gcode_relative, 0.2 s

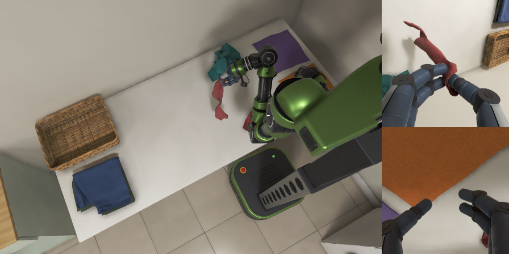R 394 -246 102, 0 0 -100, -86 51 0, 39, tips 0 -28 145, 12 27 147, -12 27 147. L 418 255 466, 17 40 -90, 14 89 43, 0, tips 0 6 144, 12 -6 146, -12 -5 147. Base. Camera -122 623 1560, 34 -12 -93, -41 -91 -3

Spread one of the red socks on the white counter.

T1 G91 G1 X-0.1 Y0.5 Z0.2 A-0.2 B0.0 C0.0 S39.0
T2 G91 G1 X-0.2 Y0.7 Z-0.1
M100 (base) 11.0 55.0 -0.1
